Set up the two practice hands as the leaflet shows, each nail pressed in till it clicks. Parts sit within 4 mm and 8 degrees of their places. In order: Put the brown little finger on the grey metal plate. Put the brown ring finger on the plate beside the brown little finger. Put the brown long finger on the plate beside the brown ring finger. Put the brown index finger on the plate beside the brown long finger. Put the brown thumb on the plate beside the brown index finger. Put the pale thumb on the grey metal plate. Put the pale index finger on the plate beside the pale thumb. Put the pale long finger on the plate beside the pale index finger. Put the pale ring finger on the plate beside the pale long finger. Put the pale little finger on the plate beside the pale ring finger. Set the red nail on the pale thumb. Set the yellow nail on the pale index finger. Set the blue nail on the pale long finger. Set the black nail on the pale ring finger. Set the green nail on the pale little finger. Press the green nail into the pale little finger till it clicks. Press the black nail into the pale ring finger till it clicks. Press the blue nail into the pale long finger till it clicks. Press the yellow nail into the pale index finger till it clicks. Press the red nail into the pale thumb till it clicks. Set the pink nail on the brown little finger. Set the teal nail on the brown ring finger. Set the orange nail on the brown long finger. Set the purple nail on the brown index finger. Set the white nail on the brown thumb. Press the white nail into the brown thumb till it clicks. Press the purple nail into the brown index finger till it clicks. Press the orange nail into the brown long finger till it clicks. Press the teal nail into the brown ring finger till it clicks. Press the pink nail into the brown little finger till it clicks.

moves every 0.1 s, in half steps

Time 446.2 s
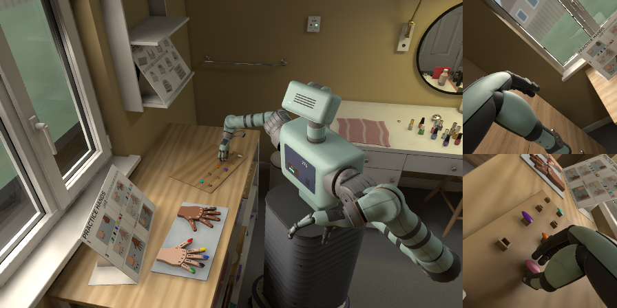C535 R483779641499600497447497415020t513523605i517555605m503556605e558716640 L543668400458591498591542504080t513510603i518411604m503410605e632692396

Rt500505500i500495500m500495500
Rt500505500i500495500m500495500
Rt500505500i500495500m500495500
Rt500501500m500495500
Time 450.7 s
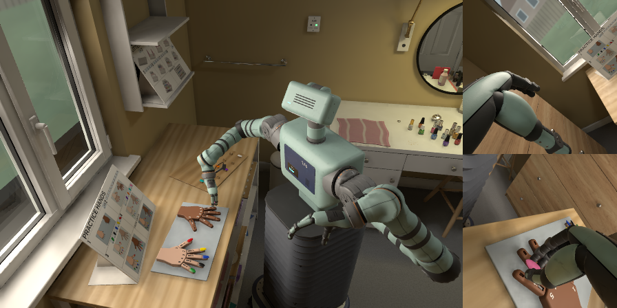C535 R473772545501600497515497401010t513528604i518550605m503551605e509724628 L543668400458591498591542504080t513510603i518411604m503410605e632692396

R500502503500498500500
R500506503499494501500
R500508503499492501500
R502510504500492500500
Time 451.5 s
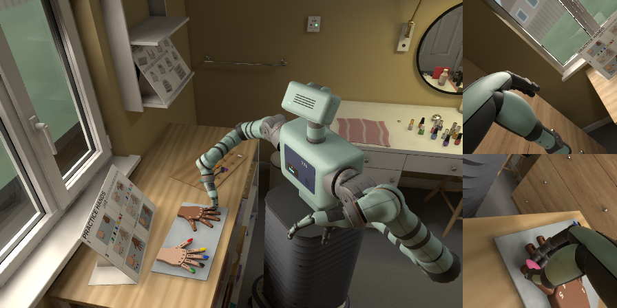C535 R472777546501600497521497402010t513528604i518550605m503551605e509727626 L543668400458591498591542504080t513510603i518411604m503410605e632692396

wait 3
R501498501
hold
R501500501
hold
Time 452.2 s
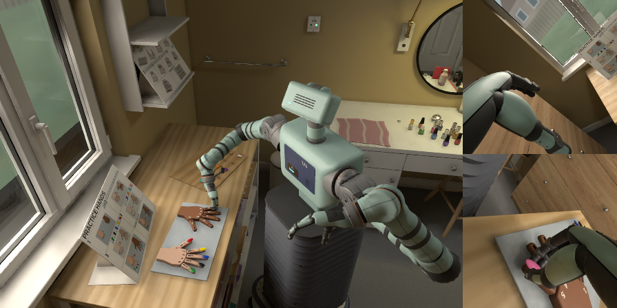C535 R473778546501600497521497402010t513528604i518550605m503551605e509727626 L543668400458591498591542504080t513510603i518411604m503410605e632692396

R501500501
R501502501
hold
hold
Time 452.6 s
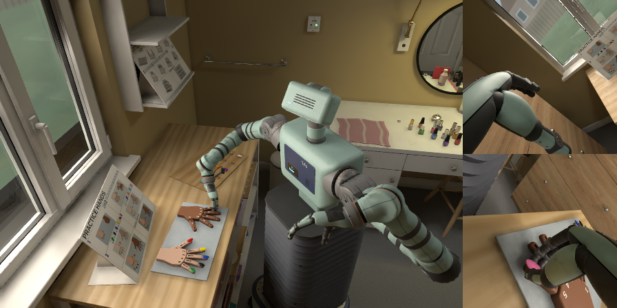C535 R473779546501600497521497402010t513528604i518550605m503551605e509728626 L543668400458591498591542504080t513510603i518411604m503410605e632692396

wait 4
Rt501502500i500498500m500499500
Rt500499500i500499500m500499500
Ri500501500m500501500
Rt500499500i500502500m500502500
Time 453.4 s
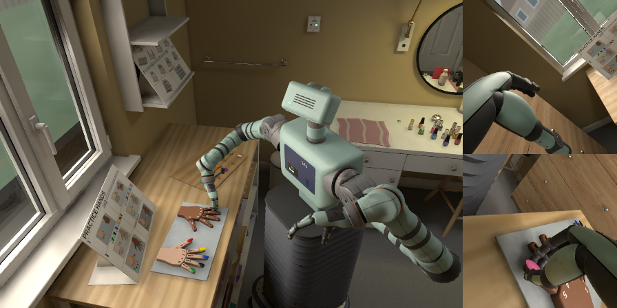C535 R473779546501600497521497402012t513526605i518551606m503551605e509728626 L543668400458591498591542504080t513510603i518411604m503410605e632692396

Rt500498500i500503500m500503500
Rt500497500i500503500m500504500
Ri500504500
hold
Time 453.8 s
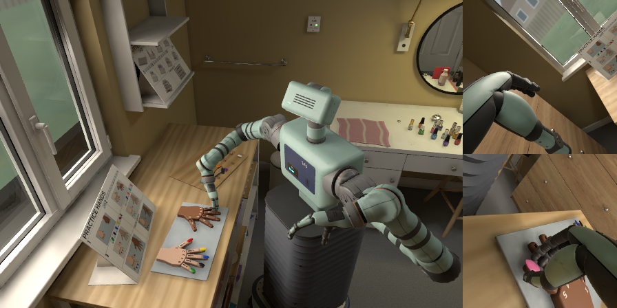C535 R473779546501600497521497402019t513524605i518554606m503555605e509728626 L543668400458591498591542504080t513510603i518411604m503410605e632692396

hold
hold
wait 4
R500484500
R500468503
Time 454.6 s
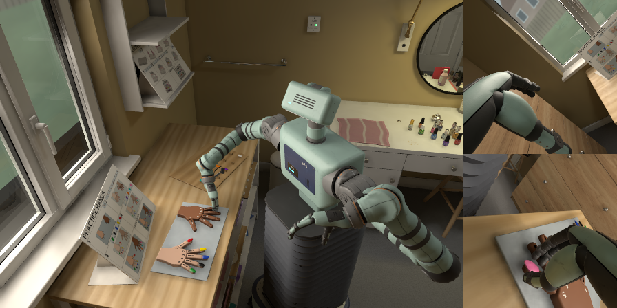C535 R473777546501600497521497402020t513523605i518556606m503556605e509727626 L543668400458591498591542504080t513510603i518411604m503410605e632692396

R502456513500508500500
R503450530500516500500
R503460556500526500500e545460543
R504474581499532499500e570462548
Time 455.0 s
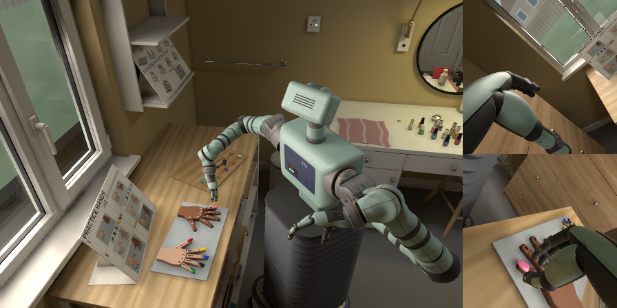C535 R473768553500600497508497400020t513523605i518556606m503556605e514719633 L543669400458591498591542504080t513510603i518411604m503410605e632692396

R499484592499534499500e576466543
R490492596500536500500e574472534
R476498594501538501500e564484522
R464502589503538500500e548494513
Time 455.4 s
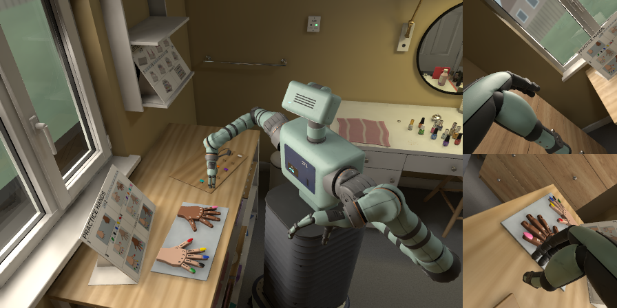C535 R470766573499600496481496402020t513523605i518556606m503556605e530713641 L543668400458591498591542504080t513510603i518411604m503410605e632692396

R456506583501536499500
R450508578500534500500
R451510564501532501500
R456508549501528501500
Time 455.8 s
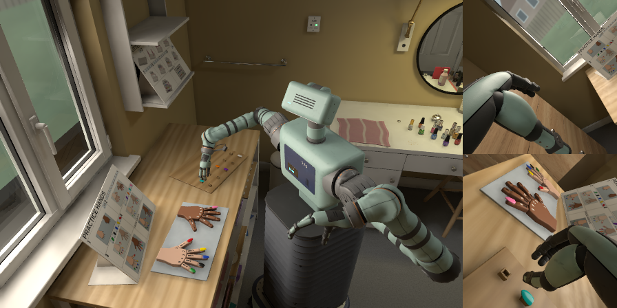C535 R460768589499600496456496410020t513523605i518556606m503556605e533713641 L543668400458591498591542504080t513510603i518411604m503410605e632692396

R467506537501520501500
R477504525501514501500
R488500513
hold
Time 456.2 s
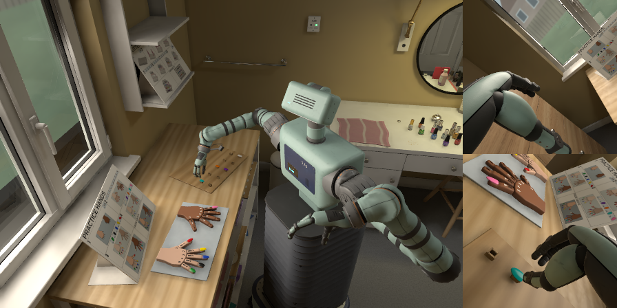C535 R454769595498600497447496415020t513523605i518556606m503556605e532714641 L543668400458591498591542504080t513510603i518411604m503410605e632692396

hold
hold
R501510501t500497500i500503500m500503500
R501522501
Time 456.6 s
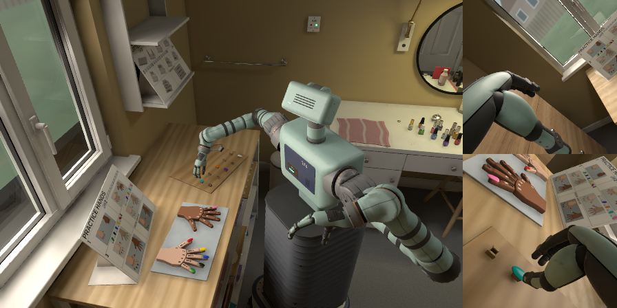C535 R454771595498600497447496415023t513522605i518558606m503557605e532715641 L543668400458591498591542504080t513510603i518411604m503410605e632692396

R501530501t500497500
R501534501
R500528500
R503520500
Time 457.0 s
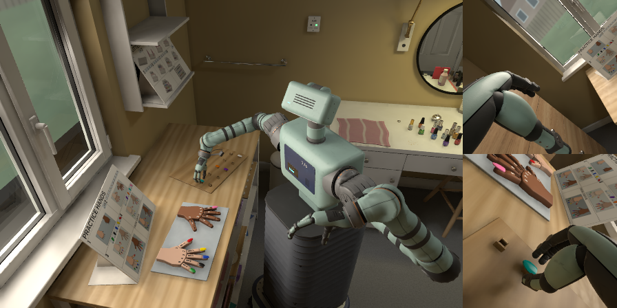C535 R454778595498600497447496415027t512520605i518559606m503559605e532719639 L543668400458591498591542504080t513510603i518411604m503410605e632692396

R501510501
hold
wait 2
Rt500507500i500493500m500495500
hold
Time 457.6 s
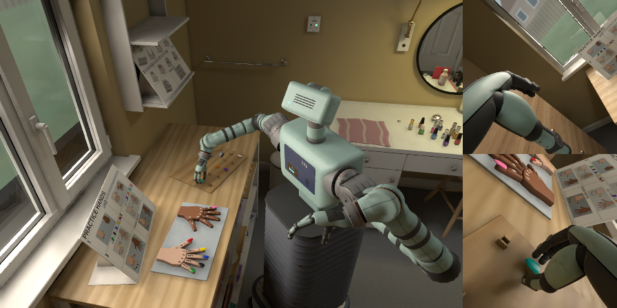C535 R454780595498600497447496415024t512521605i518558606m503558605e532720638 L543668400458591498591542504080t513510603i518411604m503410605e632692396

Ri500493500m500495500
Rt500505500i500493500m500495500
Rt500505500i500493500m500495500
Rt500501500i500497499m500495500
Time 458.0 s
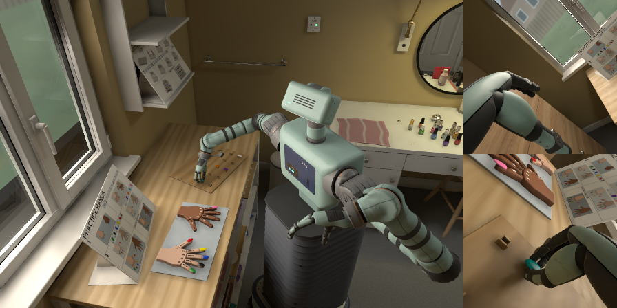C535 R454779595498600497447496415011t512527605i518550607m503552606e532720638 L543668400458591498591542504080t513510603i518411604m503410605e632692396

Rt500503499i500495498m500499499
Rt501507498i499494498m500499499
hold
Rt501506498
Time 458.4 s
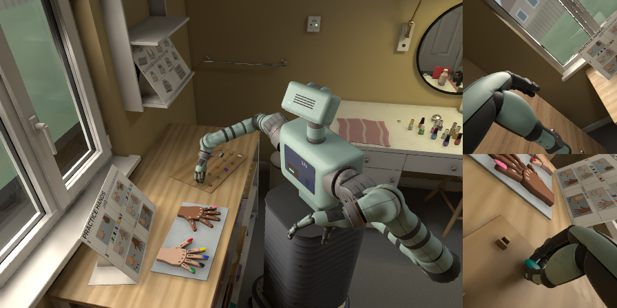C535 R454780595498600497447496415010t512527605i518550606m503551605e532720638 L543668400458591498591542504080t513510603i518411604m503410605e632692396

hold
hold
R501482501
R501466499
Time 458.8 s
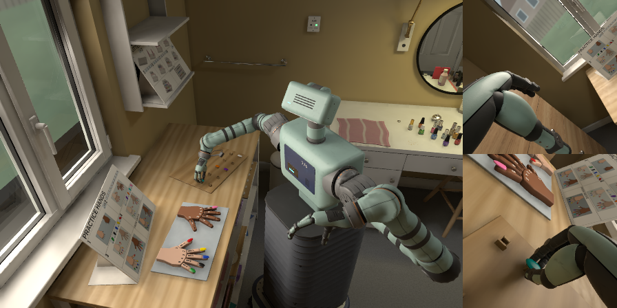C535 R454778595498600497447496415010t513527605i518549606m503551605e532719639 L543668400458591498591542504080t513510603i518411604m503410605e632692396

R508454485500496500500
R515448468500490500500
R525458439500484500500
R534472416500480500500
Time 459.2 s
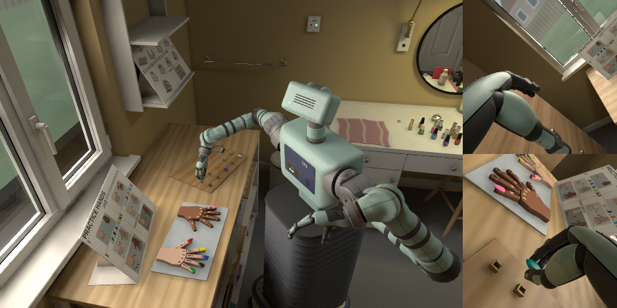C535 R457769588498600497453497412010t513527605i518549606m503551605e531713641 L543668400458591498591542504080t513510603i518411604m503410605e632692396

R539484404499478499500
R541494400499478499500e465510488
R541500400499478499500e462520482
R541504400499478499500e456526477
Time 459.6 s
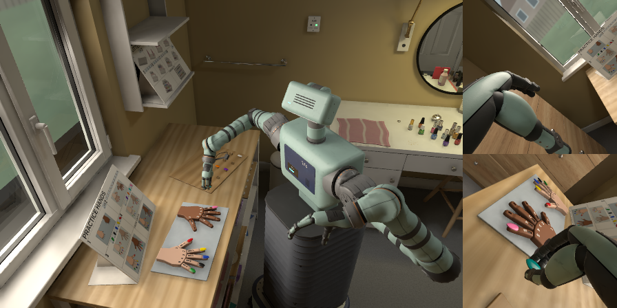C535 R466767566499600497468497405010t513527605i518549606m503551605e524715639 L543668400458591498591542504080t513510603i518411604m503410605e632692396

R541508400500478500500e453536469
R539510404497478500500
R534510416497480500500
R528510429499484499500
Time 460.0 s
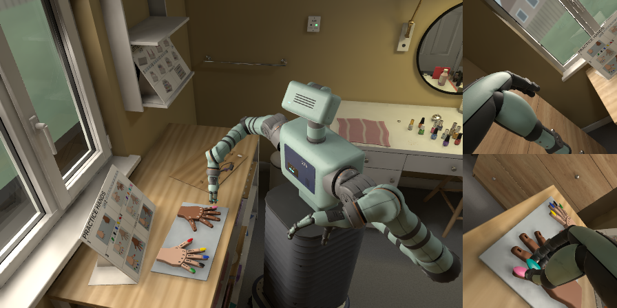C535 R474770545500600497484497401010t513527605i518549606m503551605e514723631 L543669400458591498591542504080t513510603i518411604m503410605e632692396

R522506448499488499500t500506499
R516504466499492501500
R509500484
R504498496
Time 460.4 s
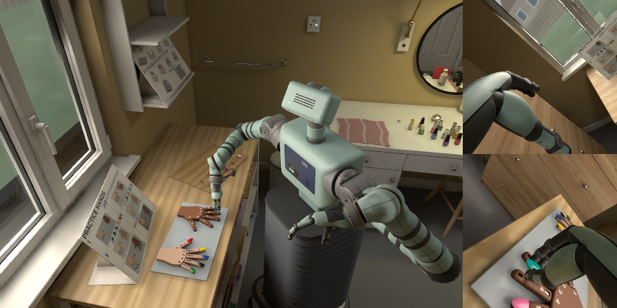C535 R477772536499600497490497401010t512527605i518549606m503551605e510727626 L543668400458591498591542504080t513510603i518411604m503410605e632692396

R503498500499500499500
hold
hold
R500504503500498500500
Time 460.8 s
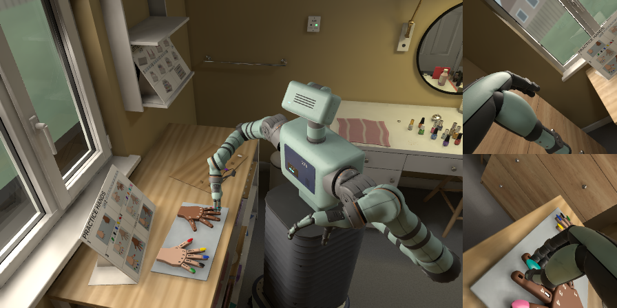C535 R478772536500600497490497401010t512527605i518549606m503551605e510727626 L543669400458591498591542504080t513510603i518411604m503410605e632692396

R500510506
R502514507500496500500
R502516507
R500514506501498501500
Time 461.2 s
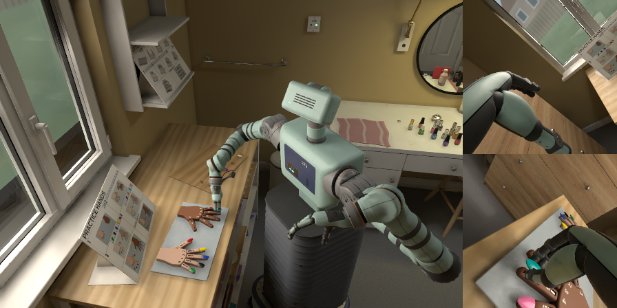C535 R478775537500600497492497400010t512527605i518549606m503551605e511728626 L543668400458591498591542504080t513510603i518411604m503410605e632692396

R500512503
R501508501e508512497
R501506501
R501502501
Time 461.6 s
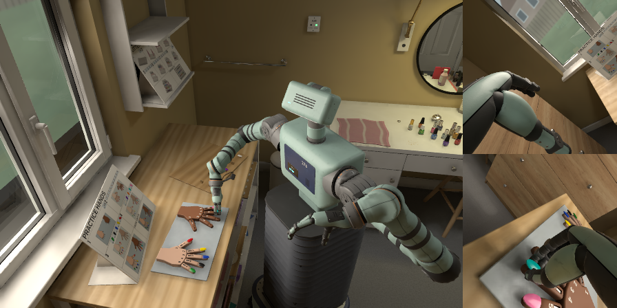C535 R477778537500600497493497400010t512527605i518549606m503551605e512730625 L543669400458591498591542504080t513510603i518411604m503410605e632692396

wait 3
R501498501
hold
R500500503
hold
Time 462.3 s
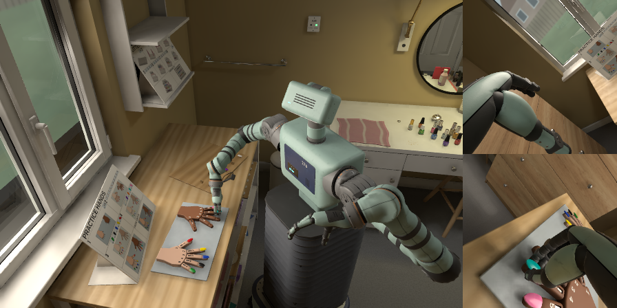C535 R477779538500600497493497400010t512527605i518549606m503551605e512731625 L543669400458591498591542504080t513510603i518411604m503410605e632692396

R501500501
hold
hold
hold
